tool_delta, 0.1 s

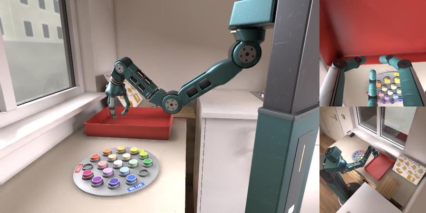R -208 301 937, 0 100 0, 76 0 -65, 38, tips 0 -27 152, 24 14 152, -24 14 152. Base. Camera 1239, 0 27 96, 100 1 0

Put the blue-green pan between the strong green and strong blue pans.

R533453500501500506501t500500500i500500500m500500500 B500500500
